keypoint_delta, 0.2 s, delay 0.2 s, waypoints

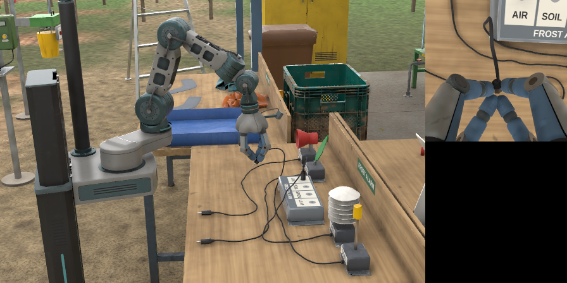R 120 720 1878, 8 100 -1, -66 5 -75, 7, tips 0 -16 156, 21 0 158, 0 11 152, -8 0 152. Base. Camera 847, -1 33 94, 100 4 0

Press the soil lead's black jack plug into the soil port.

R526521438589466498601477510t500515492i469500482m500484490r514500491 B500500500
